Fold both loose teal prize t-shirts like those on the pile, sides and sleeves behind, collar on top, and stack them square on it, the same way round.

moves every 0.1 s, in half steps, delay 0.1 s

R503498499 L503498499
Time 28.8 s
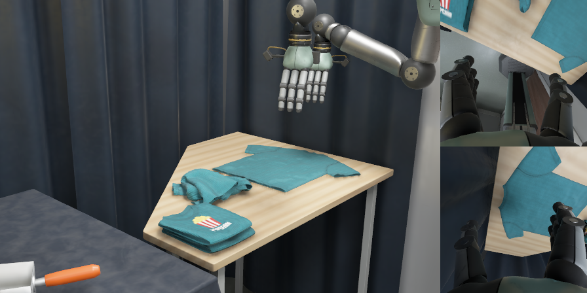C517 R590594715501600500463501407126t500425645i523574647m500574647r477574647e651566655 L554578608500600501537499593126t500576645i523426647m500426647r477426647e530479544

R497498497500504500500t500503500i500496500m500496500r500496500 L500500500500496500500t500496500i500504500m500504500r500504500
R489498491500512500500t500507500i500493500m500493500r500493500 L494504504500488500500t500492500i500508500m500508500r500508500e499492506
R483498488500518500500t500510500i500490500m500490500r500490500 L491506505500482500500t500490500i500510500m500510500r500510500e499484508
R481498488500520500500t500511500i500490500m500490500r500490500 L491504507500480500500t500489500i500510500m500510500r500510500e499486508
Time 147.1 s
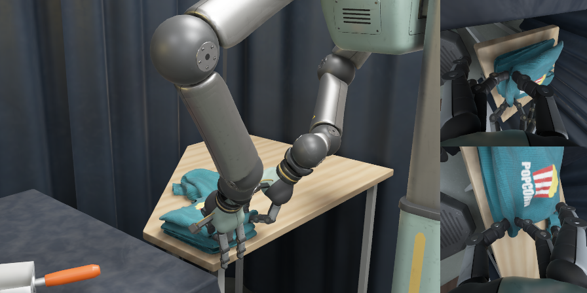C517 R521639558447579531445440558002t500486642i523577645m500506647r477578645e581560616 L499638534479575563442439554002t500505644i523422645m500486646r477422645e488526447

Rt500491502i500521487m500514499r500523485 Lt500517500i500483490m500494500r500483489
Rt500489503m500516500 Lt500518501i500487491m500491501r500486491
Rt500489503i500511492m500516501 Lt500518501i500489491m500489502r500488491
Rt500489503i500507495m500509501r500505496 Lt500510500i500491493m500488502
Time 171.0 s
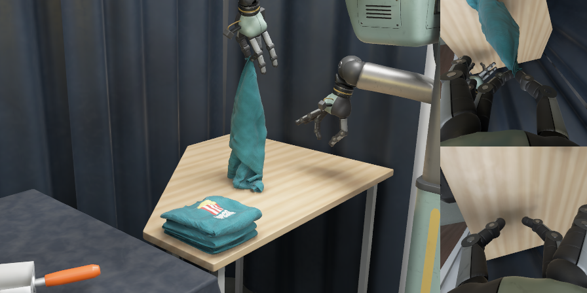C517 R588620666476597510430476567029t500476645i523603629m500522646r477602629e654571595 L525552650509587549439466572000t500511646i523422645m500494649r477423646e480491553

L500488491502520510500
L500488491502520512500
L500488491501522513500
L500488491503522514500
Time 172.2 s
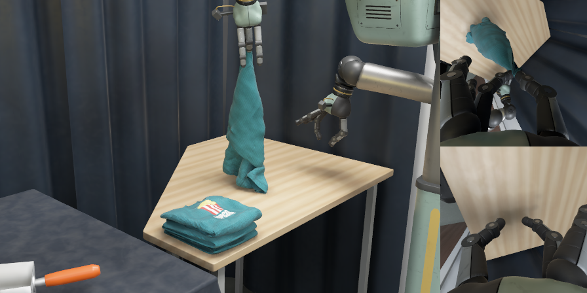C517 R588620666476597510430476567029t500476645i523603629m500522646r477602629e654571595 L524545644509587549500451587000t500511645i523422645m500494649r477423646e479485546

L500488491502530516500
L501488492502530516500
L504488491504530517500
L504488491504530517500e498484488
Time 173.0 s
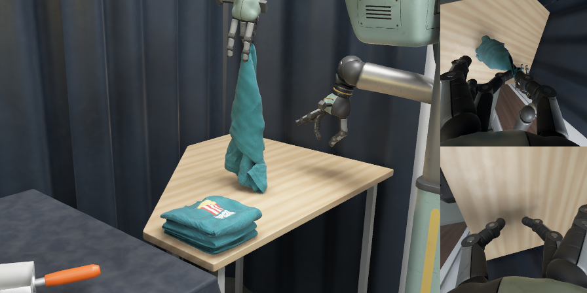C517 R588620666476597510430476567029t500476645i523603629m500522646r477602629e654571595 L524541640509587549550454573000t500511645i523422645m500494649r477423646e479480543

L508492492503524514500
L508492492503524514500
L508492492502522512500
L508492492502520512500
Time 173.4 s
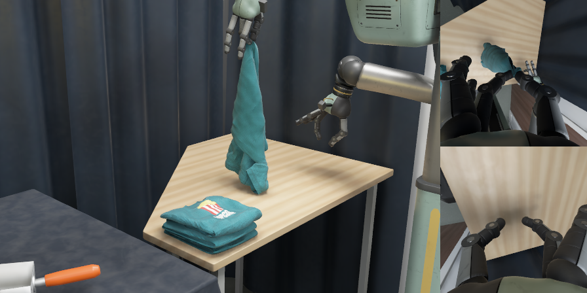C517 R588620666476597510430476567029t500476645i523603629m500522646r477602629e654571595 L525540639509587549565458563000t500511645i523422645m500494649r477423646e479479543

L507494494502520512500
L507494494502520510500
L507496494502518510500
L507496494502516510500
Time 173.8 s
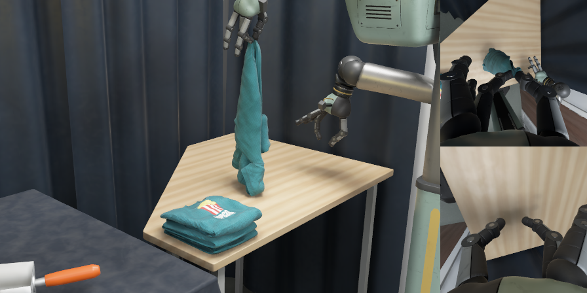C517 R588620666476597510430476567029t500476645i523603629m500522646r477602629e654571595 L526539638509587549577463552000t500511645i523422645m500494649r477423646e479478542

L507496494502516510500
L507494494500516509500
L507494494501514507500
L505496498500508504500
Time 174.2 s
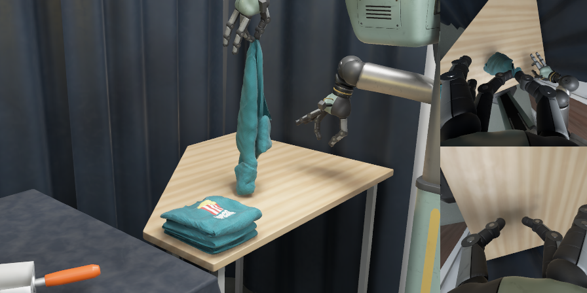C517 R588620666476597510430476567029t500476645i523603629m500522646r477602629e654571595 L527538637509587549586468541000t500511645i523422645m500494649r477423646e479477541

hold
hold
hold
hold
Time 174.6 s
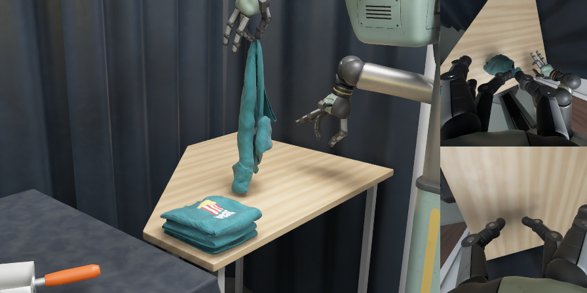C517 R588620666476597510430476567029t500476645i523603629m500522646r477602629e654571595 L527538637509587548586469540000t500511645i523422645m500494649r477423646e479477542

hold
hold
hold
hold
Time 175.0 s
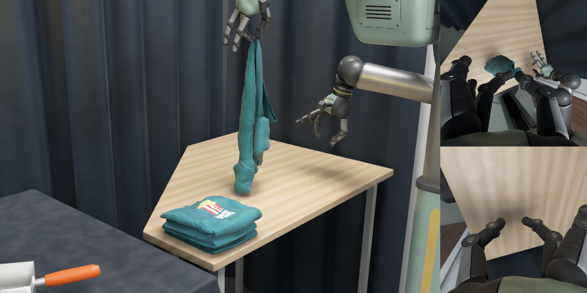C517 R588620666476597510430476567029t500476645i523603629m500522646r477602629e654571595 L527538637509587548586469540000t500511645i523422645m500494649r477423646e479477542

hold
hold
hold
hold
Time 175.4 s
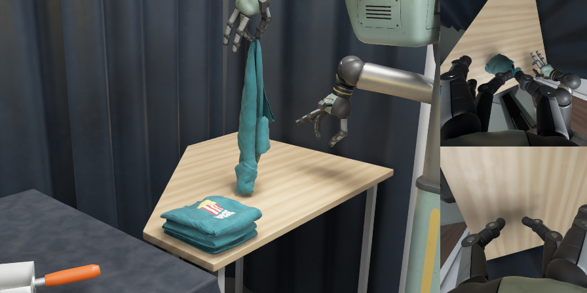C517 R588620666476597510430476567029t500476645i523603629m500522646r477602629e654571595 L527538637509587548586469540000t500511645i523422645m500494649r477423646e479477542

hold
hold
hold
hold
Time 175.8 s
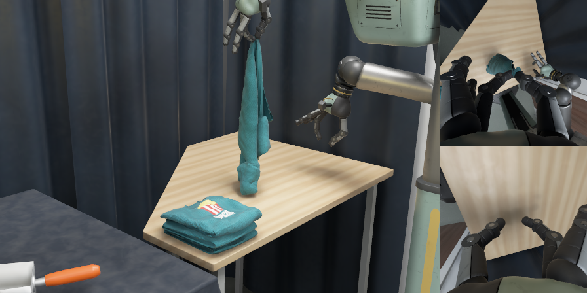C517 R588620666476597510430476567029t500476645i523603629m500522646r477602629e654571595 L527538637509587548586469540000t500511645i523422645m500494649r477423646e479477542

hold
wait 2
R503500503502502501500
R505502509504504500500
R507504514507506499500e513500506
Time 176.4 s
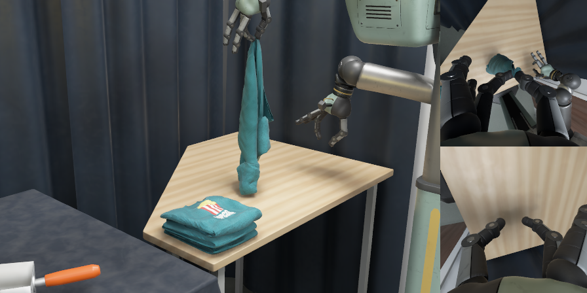C517 R588621667477596512431475568029t500476645i523603629m500522646r477602629e653571594 L527538637509587548586469540000t500511645i523422645m500494649r477423646e479477542

R507504518510508498500e520500504
R508504523512510498500e517496501
R507504525513512501500e515494496
R502504525515514505500e518496495 L503500497
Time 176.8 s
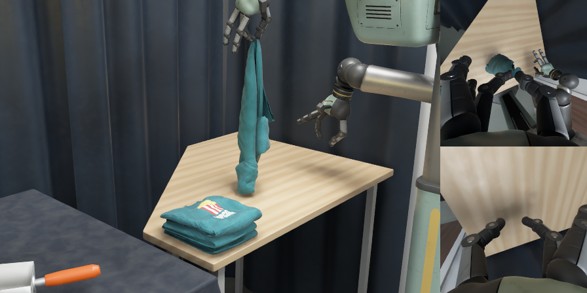C517 R589622673479595521436470571029t500476645i523603629m500522646r477602629e658570594 L527538637509587548586469540000t500511645i523422645m500494649r477423646e479477542

R495502526516514509500e522496494
R490502524516514513500e523492492 L503498499
R485500520516514518500e523490492
R476498509514514523500e523490492
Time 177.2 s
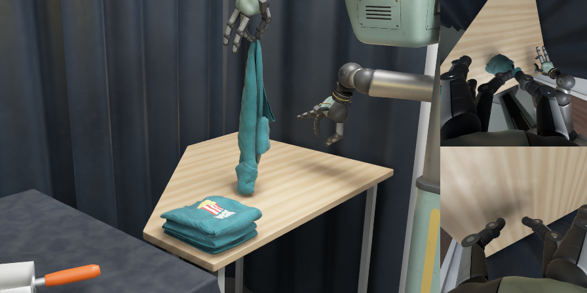C517 R587622678474590535447456573029t500476645i523603629m500522646r477602629e664569593 L527538636509587548586469540000t500511645i523422645m500494649r477423646e479477542

R470498500510512528500e527490492
R466496492505510533500e529488493
R466492488500510539500e534488497
R470486485499510543500e542486503
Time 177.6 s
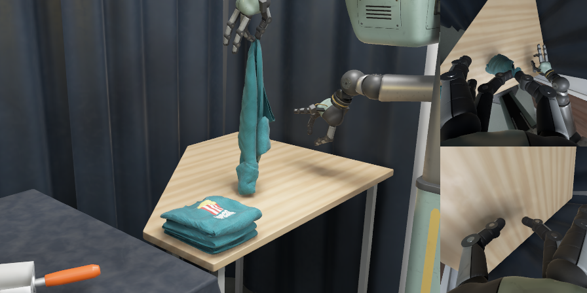C517 R579621678457580542466442574029t500476645i523603629m500522646r477602629e670566592 L527538636509587548586469540000t500511645i523422645m500494649r477423646e479477542

R472478484495510548500e548484510
R475474476489508550500e548482514
R479472467482504551500e549482517
R482470457476500551500e547482518
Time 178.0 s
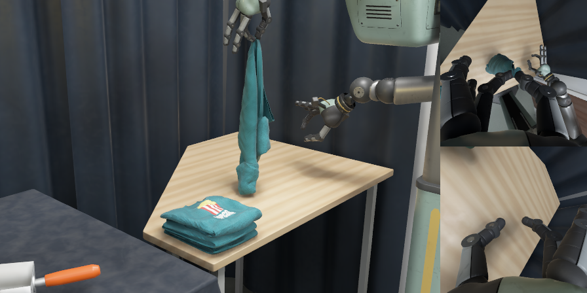C517 R572616672433563540493441580029t500476645i523603629m500522646r477602629e681562594 L527538637509587548586469540000t500511645i523422645m500494649r477423646e479477542

R486468448469498547500e544482519
R488468442466496544500e541482520
R492464442465492541500e539482521
R496462444464490539500e534482523
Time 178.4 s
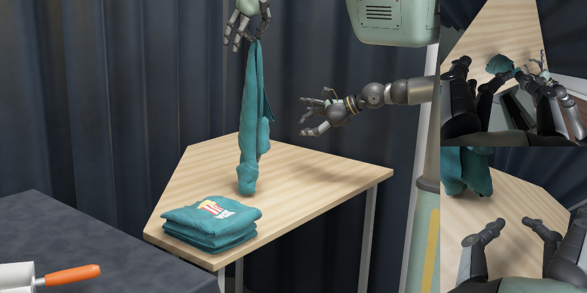C517 R569608660414545524506463593029t500476645i523603629m500522646r477602629e690558598 L527538637509587548586469540000t500511645i523422645m500494649r477423646e479477542

R500462450465490535500e528486521
R502466455467490531500e524488519
R503470462472492525500e520490520
R506474466477492518500
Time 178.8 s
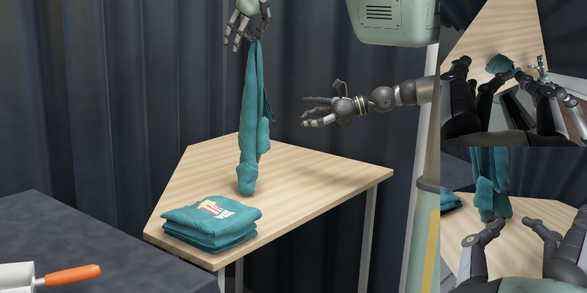C517 R568601649404528509506489599029t500476645i523603629m500522646r477602629e696555602 L527538637509587548586469540000t500511645i523422645m500494649r477423646e479477542

R507480475481492514500
R505486483487494510500
R504492491493498506500
hold
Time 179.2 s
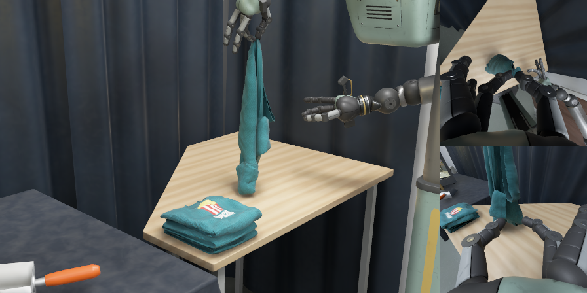C517 R569597645402521502502500600029t500476645i523603629m500522646r477602629e697554603 L527538637509587548586469540000t500511645i523422645m500494649r477423646e479477542

hold
R485498495t500499500m500501500
R466498494t500495500m500505500
R453500493
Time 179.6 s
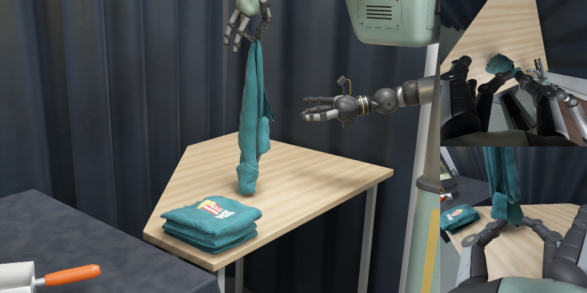C517 R566597645402521502502500600031t500475645i523603629m500523646r477602629e695556603 L527538637509587548586469540000t500511645i523422645m500494649r477423646e479477542

R445502491500498500500
R439502491
R437504494 L501498498502502501500
R438504497
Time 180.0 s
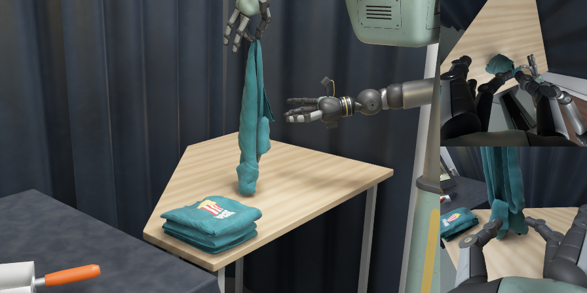C517 R554598643402521502502500600038t500471645i523603629m500527646r477602629e688561604 L527538637509587549586469540000t500511645i523422645m500494649r477423646e479477542

R444506498 L503498497500500500500
R452506499
R463506499 L503498499
R480504500
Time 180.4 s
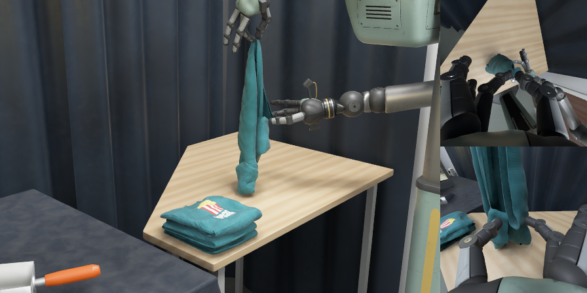C517 R541600644402521502502500600039t500471645i523603629m500527646r477602629e676568606 L527538636509587549587469539000t500511645i523422645m500494649r477423646e479477542

hold
hold
R503498499
hold
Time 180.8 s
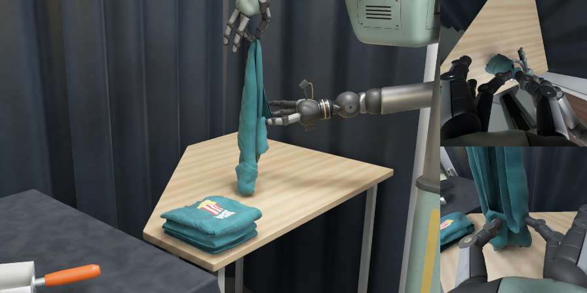C517 R540600644402521502502500600039t500471645i523603629m500527646r477602629e675568606 L527538636509587549587469539000t500511645i523422645m500494649r477423646e479477542

hold
hold
R502500501
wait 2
R503498499
hold
Rt500503500m500497500
R500496500t500505500m500495500
R497496501
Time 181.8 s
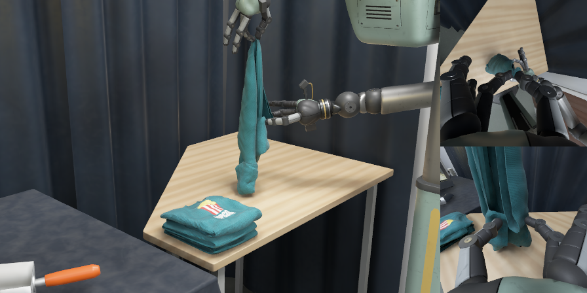C517 R540600644402521502502500600037t500472645i523603629m500526646r477602629e675568606 L527538636509587549587469539000t500511645i523422645m500494649r477423646e479477542

Rt500505500m500495500
Rt500505500m500495500
R503498499t500505500
Rt500505500m500495500
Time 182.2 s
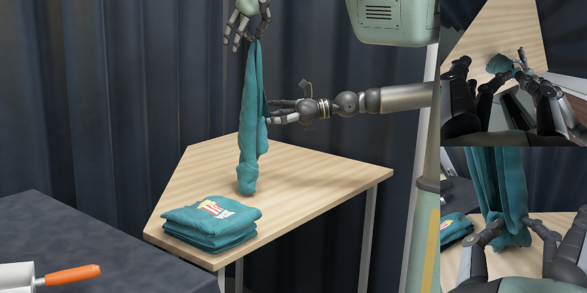C517 R540600644402521502502500600025t500477645i523603629m500520646r477602629e674568606 L527538636509587549587469539000t500511645i523422645m500494649r477423646e479477542

Rt500505500m500495500
Rt500505500
Rt500505500m500495500
Rt500505500m500495500
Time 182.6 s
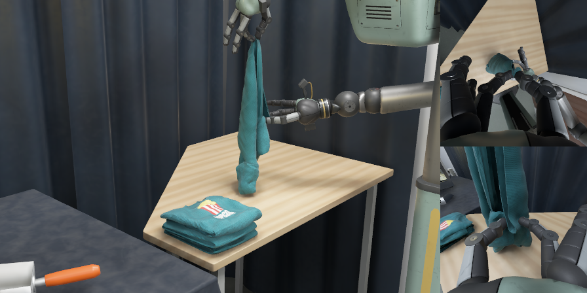C517 R540600644402521502502500600015t500483645i523603629m500515646r477602629e675568606 L527538636509587549587469539000t500511645i523422645m500494649r477423646e479477542

Rt500505500m500495500
Rt500505500m500495500
Rt500505500m500495500
Rt500505500m500495500
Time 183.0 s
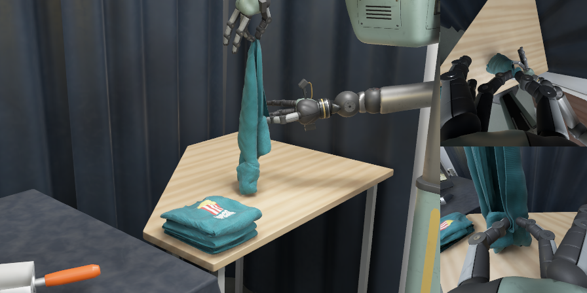C517 R540600644402521502502500600004t500488645i523603629m500510647r477602629e675568606 L527538636509587549587469539000t500511645i523422645m500494649r477423646e479477542

Rt500505500m500495500
Rt500505500m500494500
Rt500506499m500493499
Rt500504499m500495498
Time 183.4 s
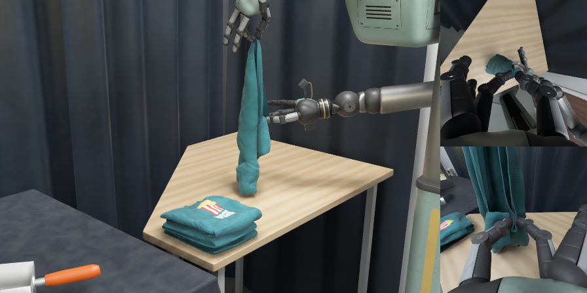C517 R540600644402521502502500600000t500490646i523603629m500508648r477602629e675568606 L527538636509587549587469539000t500511645i523422645m500494649r477423646e479477542

Rt500515493i500497502m500478489r500498502
Rt500525486i500494505m500464477r500495504
Rt500530481i500494505m500457468r500494505
Ri500494505r500494505
Ri500494505r500494505
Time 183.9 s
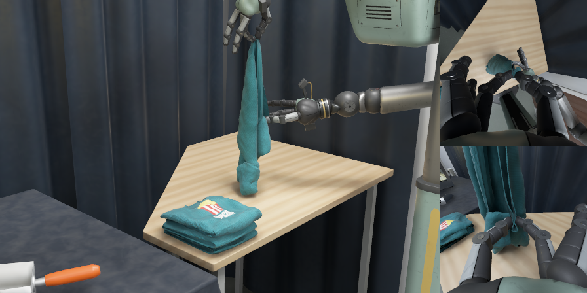C517 R540600644402521502502500600000t500491646i523597634m500508648r477598633e675568606 L527538636509587549587469539000t500511645i523422645m500494649r477423646e479477542

Ri500493505r500494505
Ri500493504r500493505
R501496503i500494504 L503498497
R501490513509498500500i500493504 L506500492501496498500
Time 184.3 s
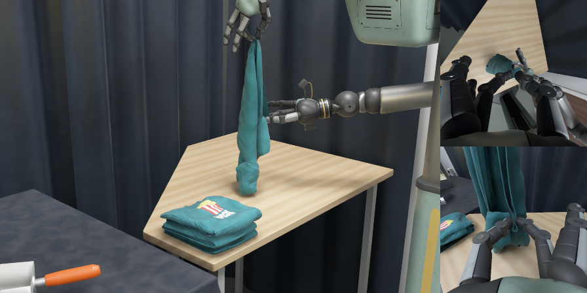C517 R540600644402521502502500600000t500491646i523589639m500508648r477591639e674568606 L527538636509587549587469539000t500511645i523422645m500494649r477423646e479477542

R500482526516496498500i500493504r500498501 L507502488500492496500
R496478533519496497500i500495503r500498501 L511504485500492496500
R495478533521496496500i500496502r500498501 L511504485500492496500
R494476534523496497500i500497501r500497502 L511504485500492496500
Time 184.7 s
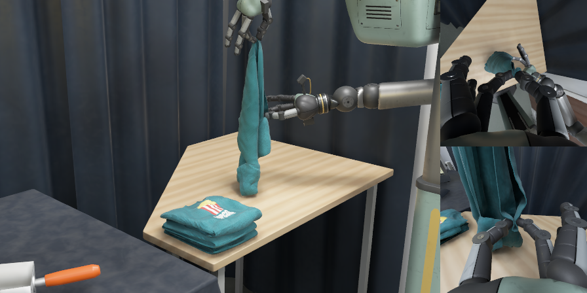C517 R539596650403522502499488599000t500491646i523583643m500508648r477587641e674569613 L529539634509587549584466544000t500511645i523422645m500494649r477423646e478478540

R494476534523496497500i500498501r500496502 L509504484498492495500
R492474534523496497500i500498501 L510504482498490495500
R490472533525496498500i500497501r500498501 L512504483498490495500
R486468531528496497500i500498501r500498501 L512504483499490493500
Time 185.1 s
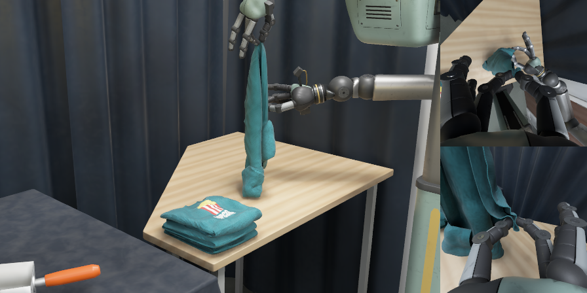C517 R537591658403524503495471595000t500491646i523580645m500508648r477583643e673570621 L530540631509587549579464550000t500511645i523422645m500494649r477423646e478479538

R483466530528496495500r500497501 L509504484498490490500
R479466524530494496500r500498501 L509504484498490490500
R475462522532492496500i500499500r500498501 L511506485498490490500
R471460516533492495500r500497501 L510506487496488489500
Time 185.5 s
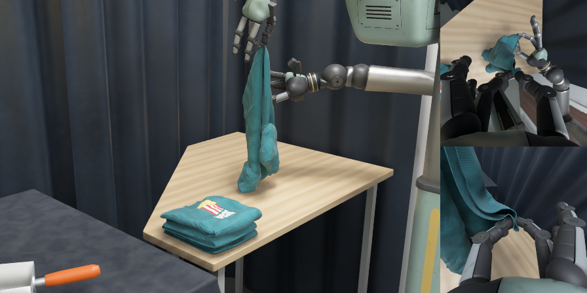C517 R532584664404527504490450586000t500491646i523578645m500508648r477581644e669571629 L532541627511587548572459556000t500511645i523422645m500494649r477423646e478480536

R465458511534492493500r500498501 L508504486497488488500
R460456507534490493500 L508504486497490488500
R457456503534488493500r500499500 L509506484497490488500e500504485
R455454504534488493500 L508504486497488488500
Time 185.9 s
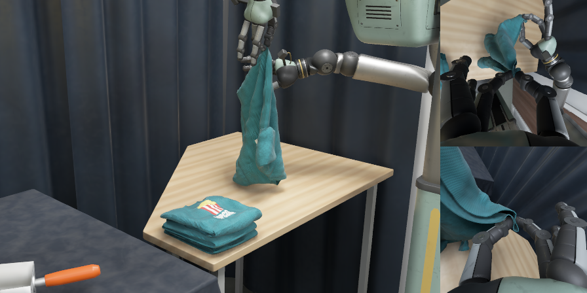C517 R524575667405531505481430569000t500491646i523577645m500508648r477579645e661571639 L534543625516587546563455564000t500511645i523422645m500494649r477423646e478481533

R454454502534490493500 L510504487498488488500
R455456498534490493500 L510504487498490488500
R459456495534488493500 L510504487497490488500
R463458495534488493500 L510504487496488489500
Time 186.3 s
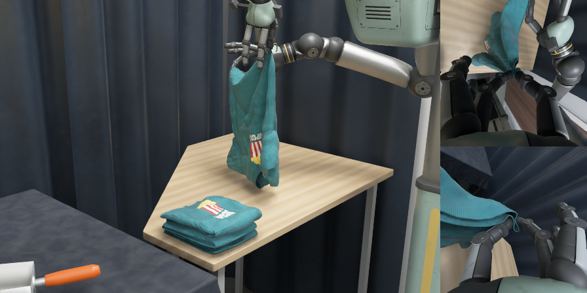C517 R513566668407535506471417547000t500492645i523577645m500508648r477578645e649570649 L535544622519586546552451570000t500511645i523422645m500494649r477423646e478483530

R466462494532490492500 L510504487495488491500
R469466491529490493500 L509504489495490491500
R472466490528488495500 L509502489495490491500
R473468486526488496500 L508502491495490491500
